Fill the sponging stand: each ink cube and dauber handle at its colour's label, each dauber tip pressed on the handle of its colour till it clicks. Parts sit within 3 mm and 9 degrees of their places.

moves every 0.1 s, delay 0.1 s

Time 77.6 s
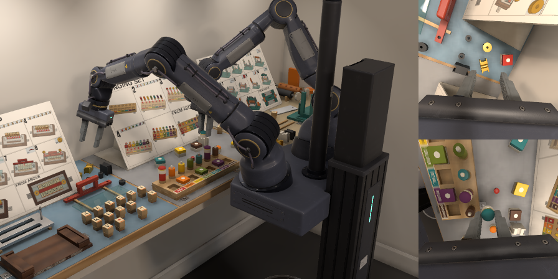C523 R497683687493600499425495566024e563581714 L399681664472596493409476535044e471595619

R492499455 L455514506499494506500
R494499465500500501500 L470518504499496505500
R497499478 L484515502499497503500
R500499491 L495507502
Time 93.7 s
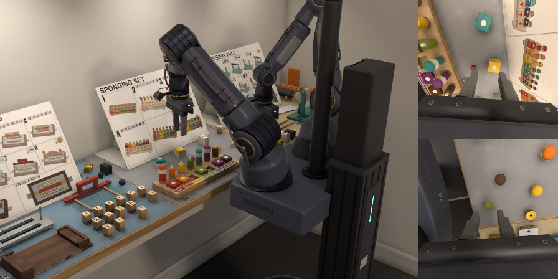C523 R550692702500600500431500572033e596571716 L476685696500600499447501585039e480589627

L500514503
hold
hold
hold
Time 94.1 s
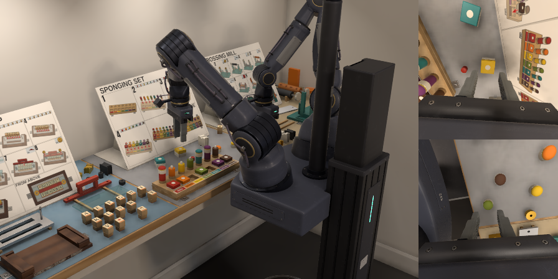C523 R550692702500600500431500572033e596571716 L476692699500600500450500587039e478593632

hold
hold
hold
R500500499
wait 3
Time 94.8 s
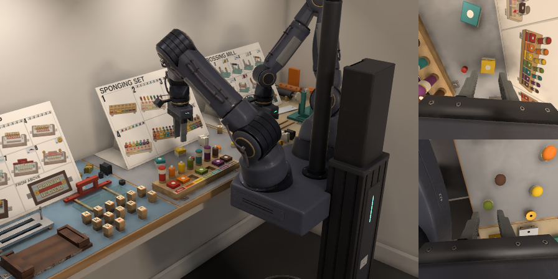C523 R549692702500600500431500572033e596571716 L476692699500600500450500587039e478593632

R501510499501501501500 L501509499
R501521499 L501518498
R500528499 L500523498500501500500
R500527499 L499522499
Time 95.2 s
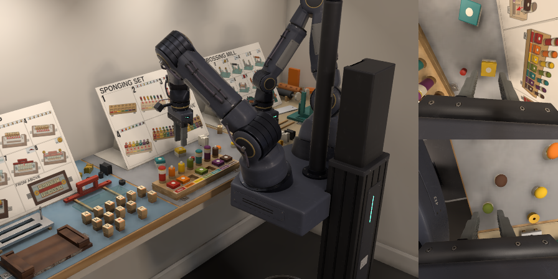C523 R549697702500600501431499573033e591573717 L476697699500600500450500587039e477594633

R501522499 L500518499
R502515499 L501513499
R501508499500500500500 L501507499
hold
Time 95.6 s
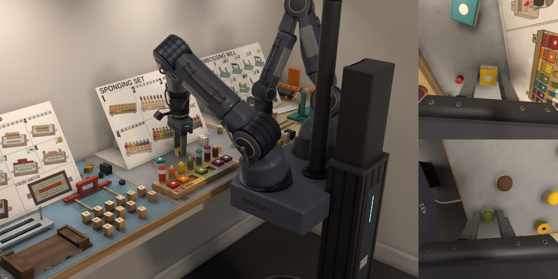C523 R550706702500600501431499573033e579576718 L476704699500600500451500587039e475597636

hold
R501499500500500500467 L501499500500500500461
hold
hold
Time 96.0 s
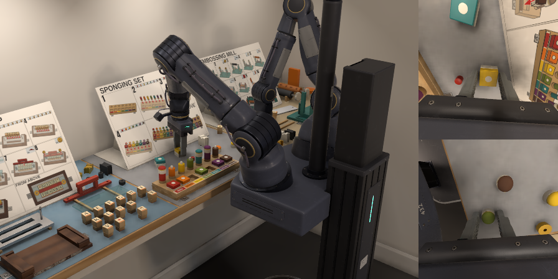C523 R549706702500600500431500573033e578577719 L476704699500600500451500587039e475598636

hold
hold
hold
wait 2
R501491499 L501491499
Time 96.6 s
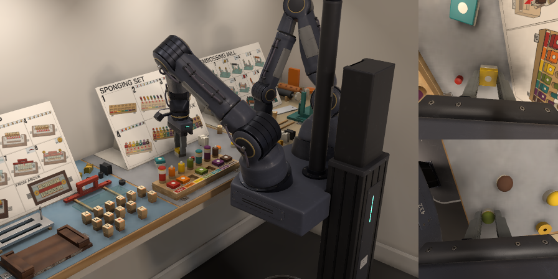C523 R549706702500600500431500573024e578577719 L476704699500600500451500587031e475598636

R501481499 L501482499
R500470499 L501471499
R498463499 L500465497
R491458494 L499462486
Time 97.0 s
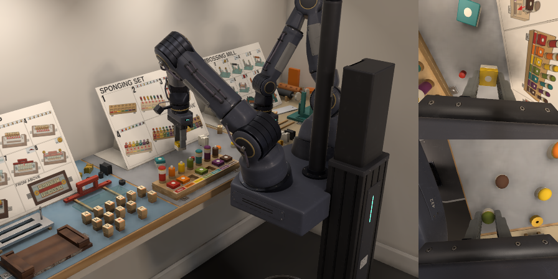C523 R549697702500600501431499573024e587574718 L476696699500600500451500587031e477595634

R482458486 L497465472
R470468478500499500500 L496472459500497500500
R460481472500498500500 L496481451500495500500
R455492469 L495490448500494500500
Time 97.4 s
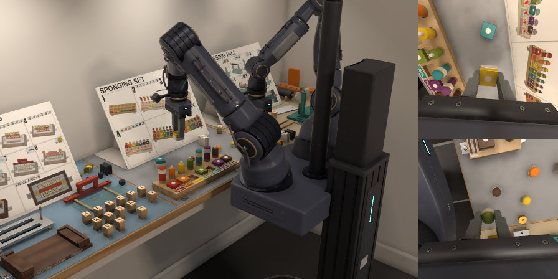C523 R540682696500600501431499572024e596570714 L475683686500600501448499586031e481586621

R454497468500498500500 L495494447499493500500
R455500469 L495497447499493500500
R456500470500498501500 L496498448500493500500
R455500470499498501500 L496499447500493500500
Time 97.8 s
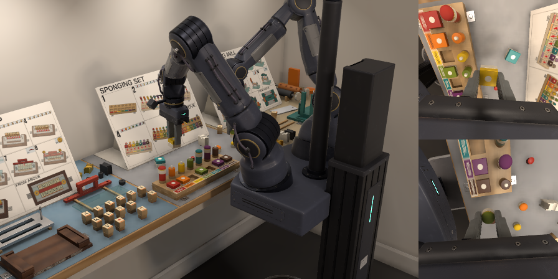C523 R521681683500600501429500571024e577574712 L472681664500600500440500580031e489578604

R455500470499498501500 L496499447500493500500
R455500469500498500500 L496499447499493500500
R456500470500498501500 L496499448499493500500
R456502471500498501500 L496499449500493500500
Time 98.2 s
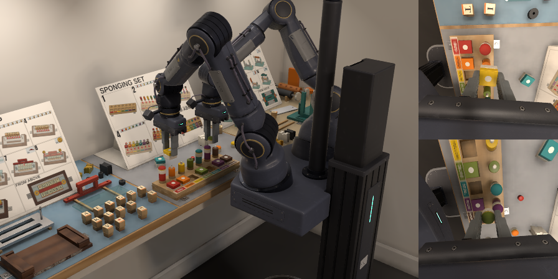C523 R501681670501600500427500568024e559580706 L470680642500600500432500574031e502573591

R459505472 L496499451500493500500
R471512480500499501500 L497499460499494500500
R486517491500499501500 L498499472499496500500
R496512498 L500499485
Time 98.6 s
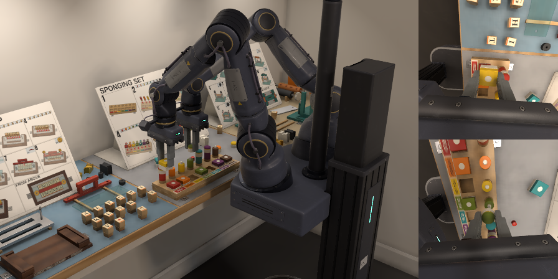C523 R487685660500600501426500567024e545588698 L468680623500600500426500567031e513570586

R500504499
hold
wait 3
R502499501
R503499501
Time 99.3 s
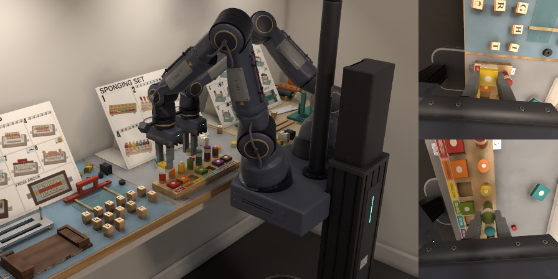C523 R486687660500600500425500567024e543590697 L468680621500600500425500566031e515569585

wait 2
R501499500
hold
R501501500
R501504500500499499500
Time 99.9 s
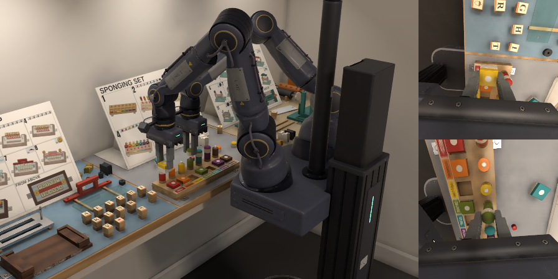C523 R486687660500600500425500567024e544590697 L468680621500600500425500566031e515569585

R501507500
R501509500
R501510500
R501511500
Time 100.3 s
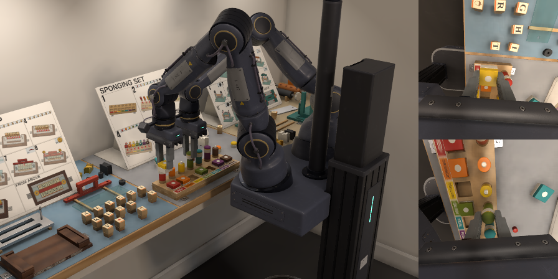C523 R486690660501600500425500566024e542592697 L468680621500600500425500566031e515569585

R502511500
hold
R502504500
R502501500
R502500500
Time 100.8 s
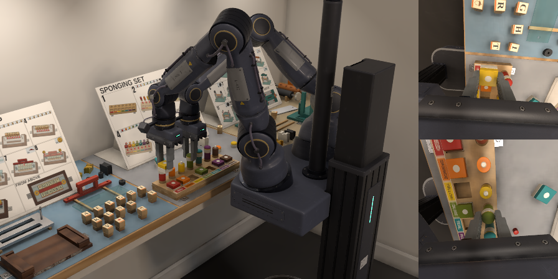C523 R486692660501600500425500566024e541592696 L468681621500600500425500566031e515569585

hold
hold
R502500500500500500510
R501500500500500500508
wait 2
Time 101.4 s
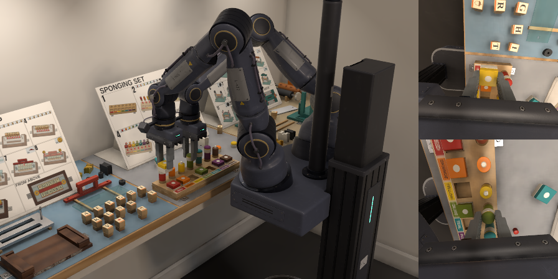C523 R486692660501600501425500566030e541592696 L468680621500600500425500566031e515569585

R502495500
R502486500500501500500
R506479504 L505499504
R515478511500501501500 L512499511
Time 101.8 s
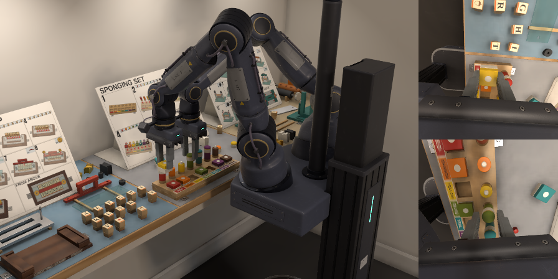C523 R486690660501600501425500566032e542591696 L468680621500600500425500566031e515569585

R527483521500501500500 L520499521
R536489528500502500500 L527499529
R541495532500502500500 L532501534
R543498533500502500500 L533505535
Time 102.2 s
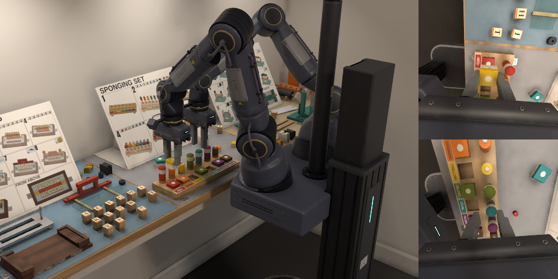C523 R495683667500600500426500568032e552584703 L475680629500600500425500566031e515569586

R542499533500502500500 L528514531
R542500533500502500500 L522526524
R543500533500502500500 L515531515
R543500534500502500500 L509529507
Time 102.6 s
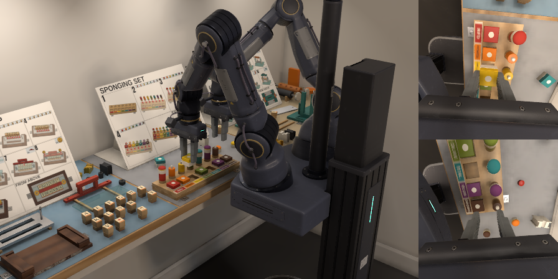C523 R513682681500600500428500570032e568577711 L486686642500600500425500567031e505572590

R542504532 L504518502e479509509
R540510530500502499500 L502507500
R532516523
R517521512500501500500 L500499500
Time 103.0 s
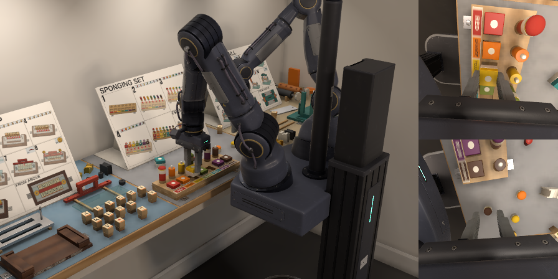C523 R530685695500600500430500572032e584573716 L489695643500600500425500566031e495575595

R505518503
R500509500
hold
hold
